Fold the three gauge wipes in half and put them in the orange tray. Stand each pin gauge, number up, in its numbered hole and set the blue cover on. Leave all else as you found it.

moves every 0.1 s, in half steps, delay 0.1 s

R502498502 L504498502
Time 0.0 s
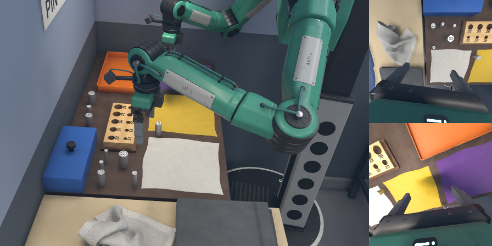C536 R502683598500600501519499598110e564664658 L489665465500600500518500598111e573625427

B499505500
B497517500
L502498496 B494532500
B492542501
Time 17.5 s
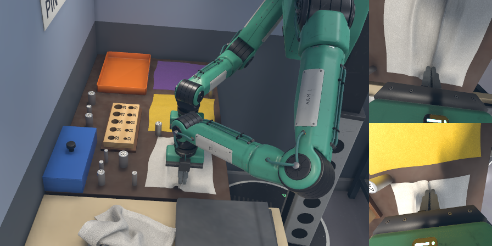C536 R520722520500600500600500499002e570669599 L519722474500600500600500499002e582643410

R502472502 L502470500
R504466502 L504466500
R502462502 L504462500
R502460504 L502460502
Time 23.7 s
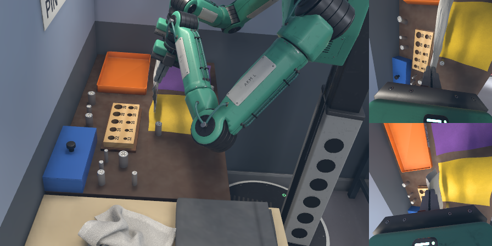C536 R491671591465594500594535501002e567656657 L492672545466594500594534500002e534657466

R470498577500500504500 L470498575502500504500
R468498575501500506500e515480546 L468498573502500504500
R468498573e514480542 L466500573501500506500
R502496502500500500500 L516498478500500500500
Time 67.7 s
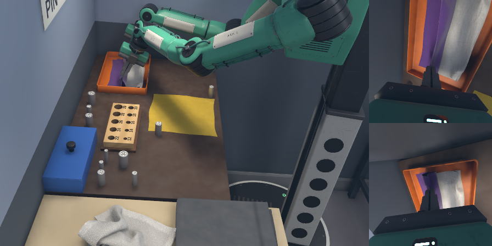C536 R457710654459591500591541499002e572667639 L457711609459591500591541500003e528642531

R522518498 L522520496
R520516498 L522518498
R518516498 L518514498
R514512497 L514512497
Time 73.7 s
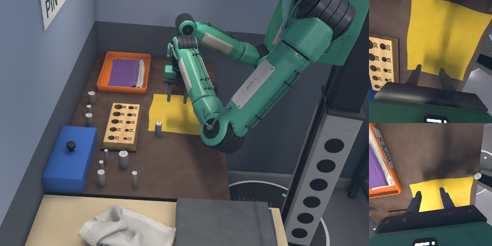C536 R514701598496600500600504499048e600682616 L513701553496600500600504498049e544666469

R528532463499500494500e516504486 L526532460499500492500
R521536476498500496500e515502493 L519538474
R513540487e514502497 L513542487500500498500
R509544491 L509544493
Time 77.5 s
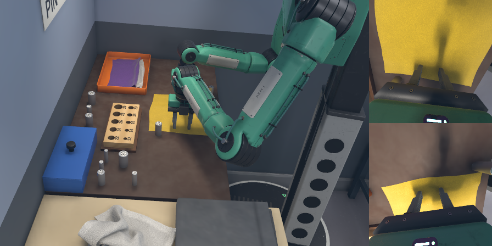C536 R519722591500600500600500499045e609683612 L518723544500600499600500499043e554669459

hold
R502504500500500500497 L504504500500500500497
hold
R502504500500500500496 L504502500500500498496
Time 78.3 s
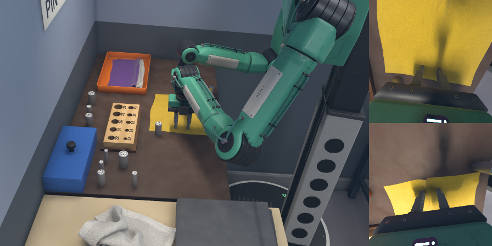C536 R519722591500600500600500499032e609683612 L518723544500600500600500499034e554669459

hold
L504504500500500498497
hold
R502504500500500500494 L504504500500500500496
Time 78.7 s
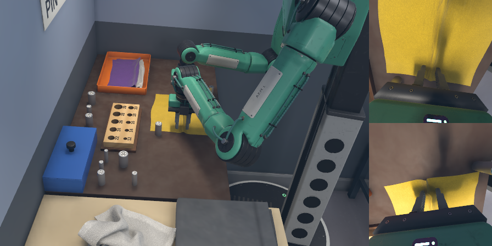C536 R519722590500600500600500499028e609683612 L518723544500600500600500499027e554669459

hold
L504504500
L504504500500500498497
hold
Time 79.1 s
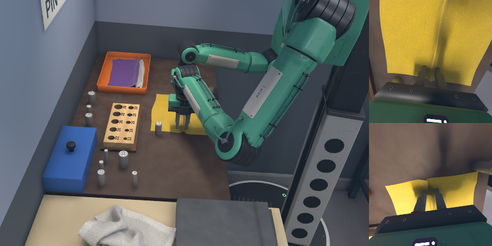C536 R519722590500600500600500499023e609683612 L518723544500600500600500499023e554669459

hold
R502506500500500500494 L504506500500500500497
hold
R504504500 L504504500500500498497
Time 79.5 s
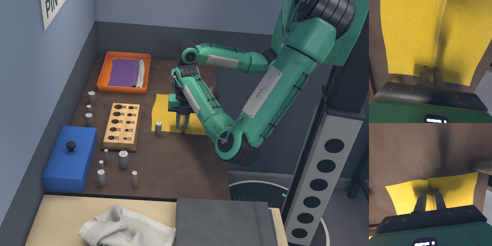C536 R519722590500600500600500499017e609683612 L518723545500600500600500499018e554669459

hold
R502504500500500500494 L502504500500500500496
hold
L504504500500500498497
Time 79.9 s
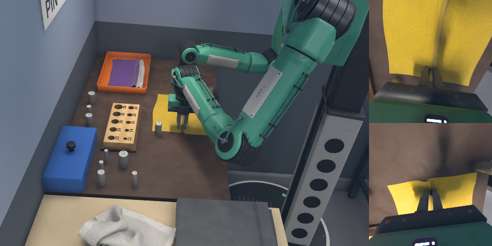C536 R519722590500600500600500499012e609683612 L518723545500600500600500499012e554669459

hold
R502504500500500500496 L504504500500500500497
hold
L502504498500500500506
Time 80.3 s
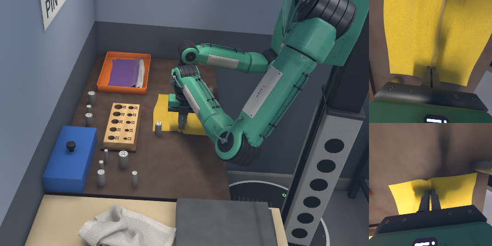C536 R519722590500600500600500499006e609683612 L519723545500600500600500499003e554669459

hold
R504506500500500500495 L502504500500500500495
hold
hold
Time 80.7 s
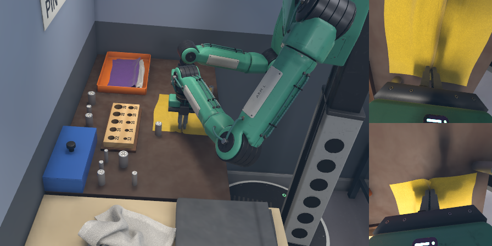C536 R519722590500600500600500499002e609683612 L519723545500600500600500499003e554669459

R502504502
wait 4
R504502500 L502502498
R504500500500500502500 L502500498
R502492500 L502492498500500502500
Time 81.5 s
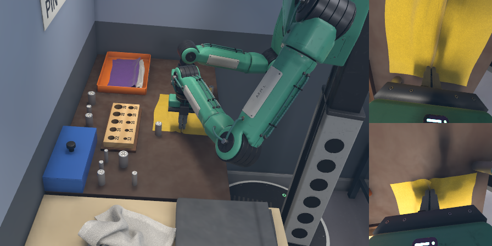C536 R519722590499600500600501499002e609683612 L519723545500600500600500499002e554669459

R502484502500502504500 L502484498500500504500
R502476502499502506500 L502476498499502506500
R504470500501500508500 L502470500499502506500
R502464500501500508500 L502464500499500508500
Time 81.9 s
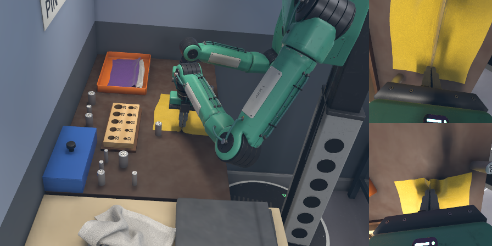C536 R519718590495600500600505499002e611683612 L519719544496600500600504498002e553668458

R502462502501500508500 L502460498501500510500
R502460502499500510500 L500458498501500510500
R502458500499502510500 L500458498499500510500
R500456502501502510500 L500456500499500510500
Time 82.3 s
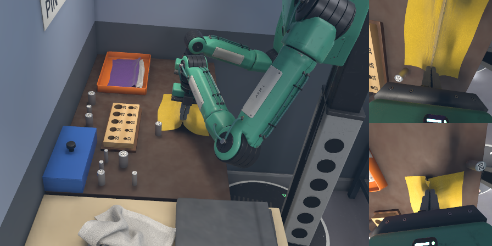C536 R519710590489599499599511499002e612683612 L518711544490600501599510498002e553667457

R498456502501500510500e497500508 L500456498499500512500
R498456502501498512500e497500512 L500456498499498512500
R498456502501498512500e499500508 L500458500499498512500
R500458502501500512500 L500458500501498512500
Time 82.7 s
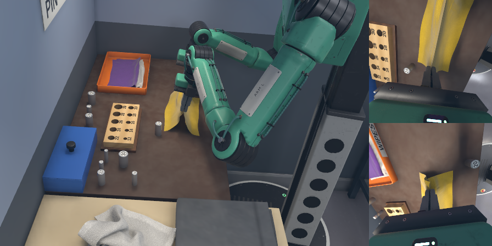C536 R519701590481598499598519499002e612683613 L518702544482598500598518499002e551666456

R500458502501500512500 L500456498501498512500
R498456500501498512500 L500456498499498512500
R498456502501498512500 L498456500499500512500
R496458504501500510500 L496458502499500510500
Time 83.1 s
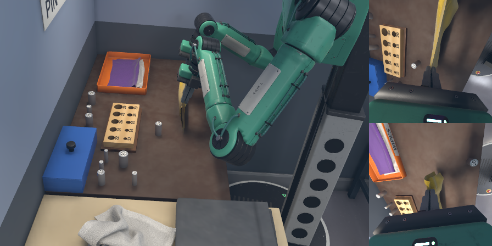C536 R518691590472596499596528500002e612683613 L518691544472596501596528499002e548665457

R493460505501500508500 L494460503499500508500
R489460507501500508500e475498505 L491460505499500508500
R487462509501500506500e473496507 L487462507499500508500
R485466510501500506500e473496505 L485466507499500506500
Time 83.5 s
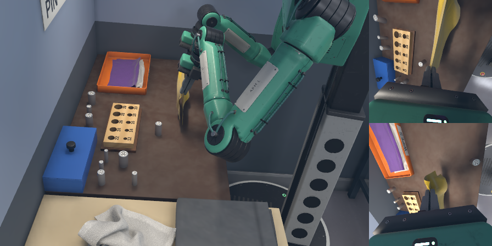C536 R516683591467594500594533500002e610683613 L516684545467594501594533499002e546664459

R485470510499502506500e476496504 L487470509499500506500
R487476509500502504500 L489476507
R491480507502500504500 L491480505500498504500
R495488506 L494486503
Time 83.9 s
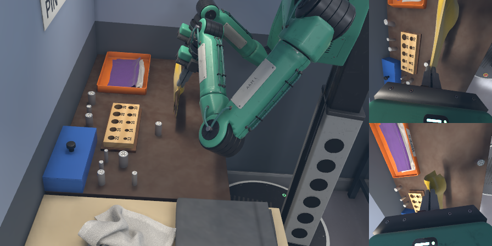C536 R513677593463593500593537500002e604682614 L512678547464593500593536500002e542662462

R498492504 L500492502500500502500
hold
hold
hold
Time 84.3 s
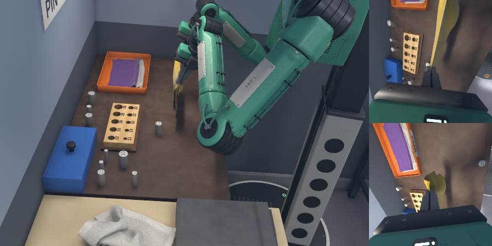C536 R512676593463593500593537500002e603682614 L512677547463593501593537500002e541662463

hold
hold
hold
hold
R499498506 L500500502
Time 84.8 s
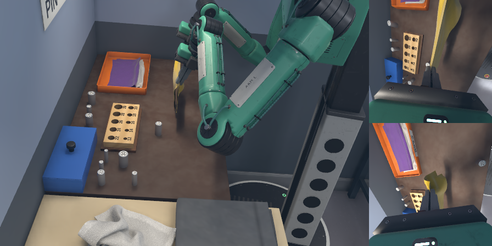C536 R512676593463593500593537500002e603682614 L512677547463593501593537500002e541662463

R497498510 L497500506
R492498515 L495498514
R488498521500500502500 L490496519
R483498528 L483496526
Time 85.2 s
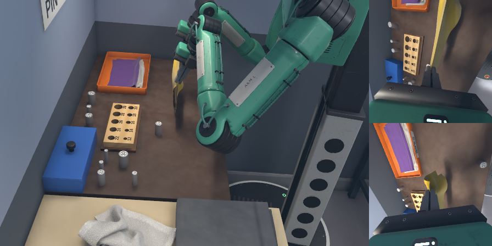C536 R511676595463593500593537500002e602682615 L510677549463593501593537500002e540662464

R478496534 L479496532500500502500
R472494541 L474498540
R467494547502502502500 L469496547500500502500
R464496553502500504500 L464496553
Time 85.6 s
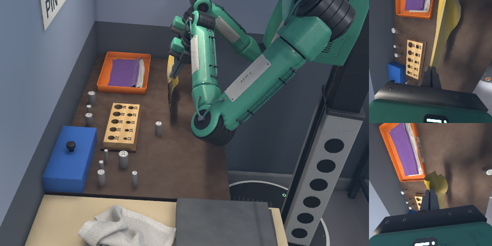C536 R505675603462593500593538500002e599681618 L505676557462593501593538500002e537661471

R460496556 L462496554500500504500
R456496556500500502500e468488533 L458496556
R456496554500502502500e466486533 L456496556
R456496554502500504500 L456498554500500502500
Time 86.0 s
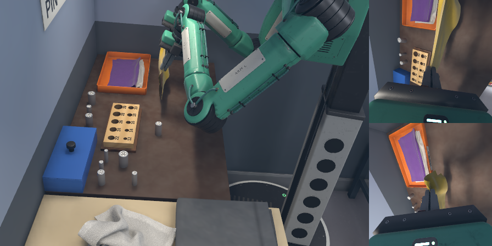C536 R495674616461592500592539500002e592679625 L495675570461592500592539500002e531658485

R454496554502500504500 L456498554500500504500
R454496552 L454498554
R455496550500500502500 L454498552
R453496549500500504500 L453498549502500502500
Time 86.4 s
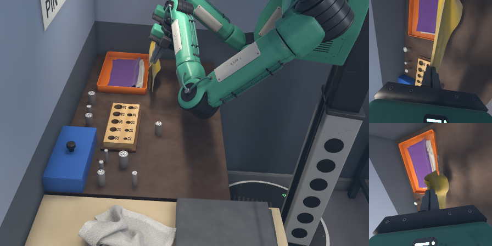C536 R486674626459591500591541500002e587676629 L486675580460591499591540500002e527655493

R453498549 L453498549502500504500
R453498549 L452498551
R450498551502500502500 L452500553
R450500553 L450500555
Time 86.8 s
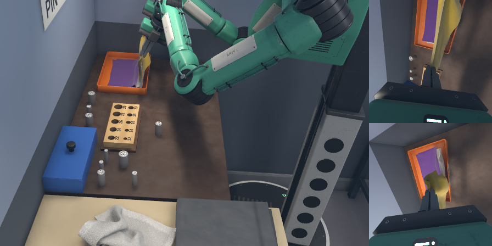C536 R475674637458591499591542500002e580673634 L475675591458591499591542500002e524650504

R448502555 L448502557
R448502553500500504500e463472528 L446504555
R449502549e463470526 L447504551502502504500
R448504541 L447506543
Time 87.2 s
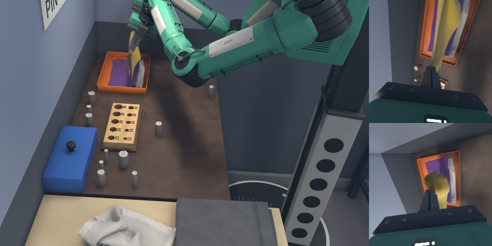C536 R462675650457590499590543500002e570666641 L462677604458591499591542500002e521641520

R446504533502502502500 L448508535
R452508521 L449510523
R457510510 L455512511
R464516502 L463518506
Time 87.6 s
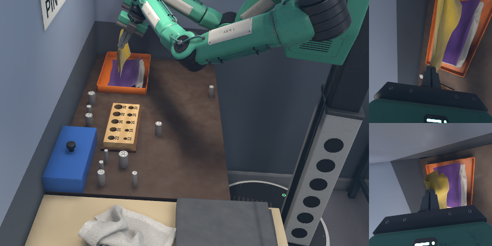C536 R451678656456590500590544499002e562660642 L451679610457590499590543500002e520634529

R468520501 L470522503
R476520500 L476520502
R480514498 L480518500
R488510497 L488512499
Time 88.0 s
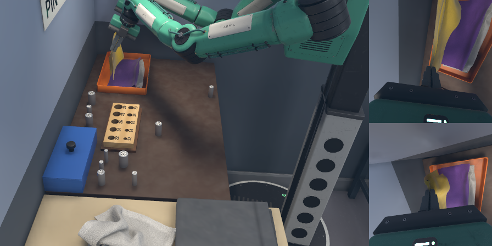C536 R445682656456590500590544499002e558657641 L445684611457590500590543499002e521631533

R494506497 L494504497
R498500498 L498500496
hold
hold
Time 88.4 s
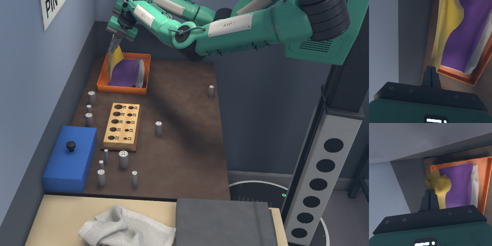C536 R443683656456590500590544499002e558657640 L444685611457590500590543499002e521630534

hold
hold
hold
R502496496 L503496494
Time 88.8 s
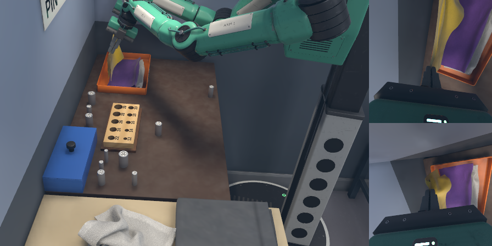C536 R443683656456590500590544499002e557657640 L444685611457590500590543499002e521630534

hold
hold
hold
hold
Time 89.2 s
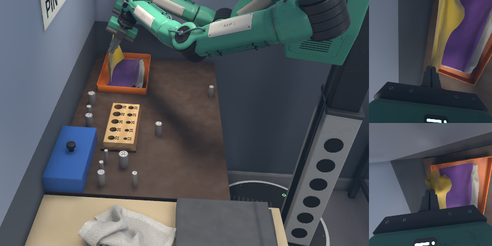C536 R443683656456590500590544499002e558657640 L444685610457590500590543499002e521630534

hold
hold
hold
hold
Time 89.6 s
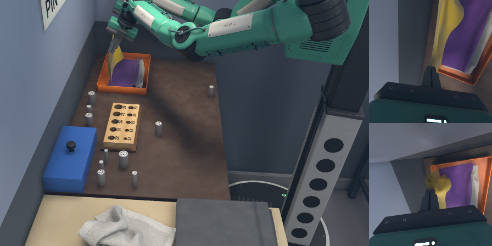C536 R443683656456590500590544499002e558657640 L444685610457590500590543499002e521630534

R502500498 L502500496
R502502498 L502502496
R502508496 L502506496
R502512496 L504510496500498502500
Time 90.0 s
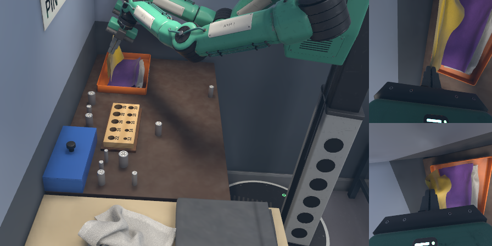C536 R444684656456590500590544499002e558657640 L444686610457590500590543499002e521630534

R504516496 L504514496
R506518497502498500500 L506516497
R509520495 L510520497
R512522497 L514520497
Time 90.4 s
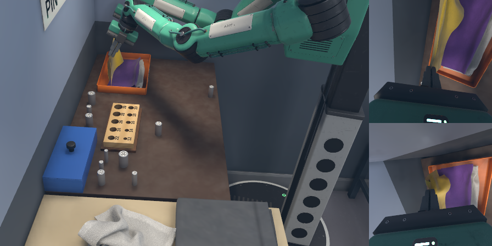C536 R444688656456590500590544500002e559658640 L444689610456590499590544500002e522631534

R520520498500500500500 L520518498500500498500
R528516499500500498500 L526516497
R530516497 L530518497500500498500
R528516497500500496500 L528518497500500496500
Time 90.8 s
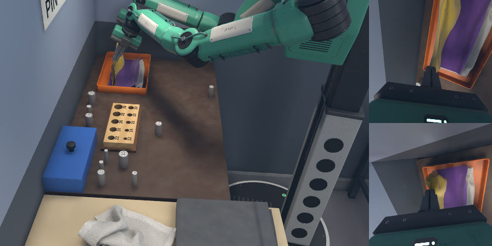C536 R449694656457590500590543501002e564662640 L449695610457590499590543500002e524636533

R528516499 L526516497
R526516499500500498500 L528516497500500496500
R528516497498500498500 L528516497
R528516497498500496500 L528514497500500498500
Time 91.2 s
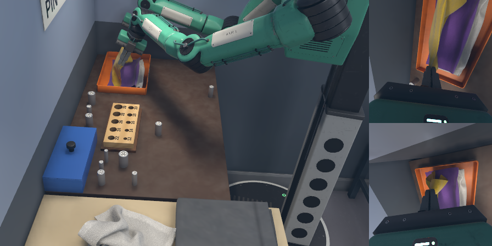C536 R454697656459591500591541501002e567664640 L454698610460591499591540500002e525639532

R526516499500500496500 L528516497500500498500
R526518499e515508508 L526518499500500496500
R526518497500500498500 L524518498
R526518499500500498500 L526518497500500498500
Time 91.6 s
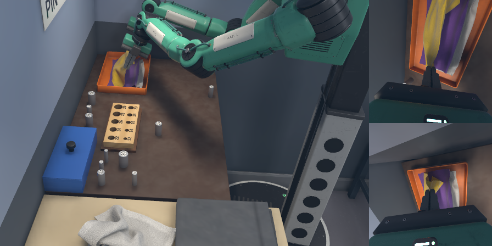C536 R460702656461592500592539500002e573667641 L460703610462592499592538500002e528643530

R524518498500500498500 L526518497500500498500
R524520498500500496500 L524520496
R524520498 L524522496500500496500
R524518498500500498500 L524520498
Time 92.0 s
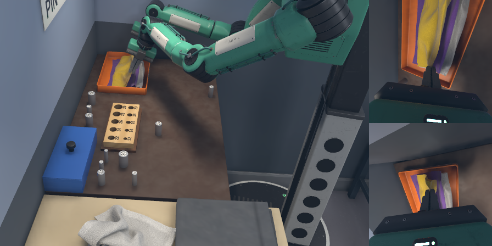C536 R465707656463593500593537500002e577670640 L465708610463593500593537500002e530646529

R524520496500500498500 L524518498500500498500
R524520498500500498500 L524520498500500498500
R522518498500500498500 L521518496
R518516498 L518516498
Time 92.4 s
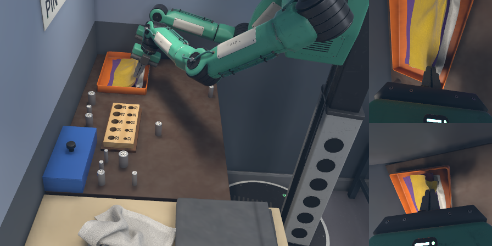C536 R470711656465594500594535500002e580671640 L470712610465594499594535500002e532648529

R514512497 L514512497
R512508497 L512510497500500498500
R510506497500500498500 L510506497
hold
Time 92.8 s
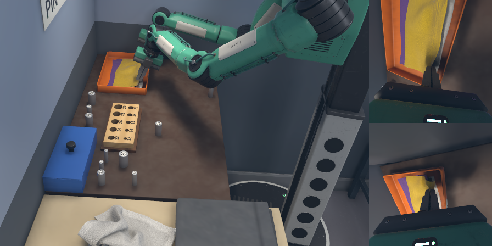C536 R473714656465594500594535500002e584673640 L473715610466594499594534500002e534650528

R502500498
R502498498 L502498498
L502498498
hold
R500496498500500500515 L502498498500500500515
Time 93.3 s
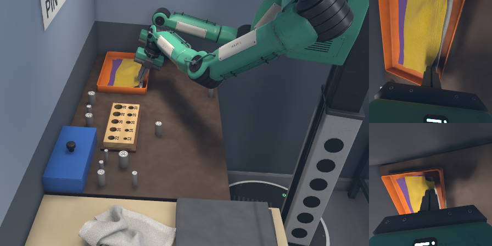C536 R473714656466594500594534500002e584673640 L473715610466594499594534500002e534650528

hold
L500496498
hold
R502498498
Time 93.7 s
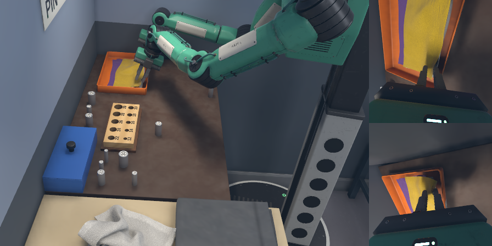C536 R472714656466594500594534500017e583672640 L473715610466594499594534500017e534650529

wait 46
R502494498 L502494498
R502488496 L502490498
R502480496 L502480496502500500500
R504472496500500500509 L504472496502500500509e489494491
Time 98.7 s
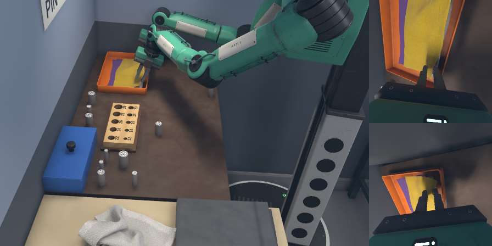C536 R473713656466594500594534500017e583672640 L473714611466594500594534500017e534650528

R506466497 L506466497
R508464497500500500512 L506462497500500500504
R510462497 L511464495500500498500
R513462495500500498505 L513464493500500498505
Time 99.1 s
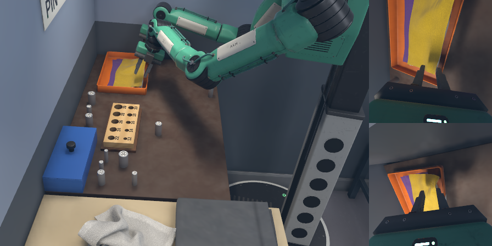C536 R474706656466594500594534500030e584672641 L474707610466594500594534501031e532650525

R515464493 L515464491500500498500
R517466492500500498506 L517466490500500498505
R519468488 L519470488500500498500
R522470486500500498504 L522472486500500498505
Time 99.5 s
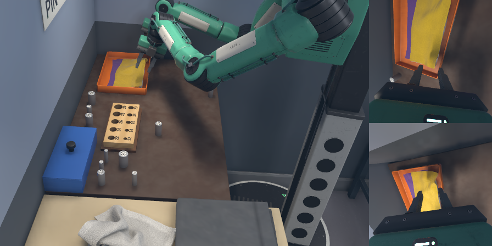C536 R477699654467594500594533500041e585673641 L477700609467594501594533500041e531651522

R522476484 L522476482
R520482484500500498500 L522480482498500498500
R516486486e502500504 L515486488
R511490491500500498500 L509492493
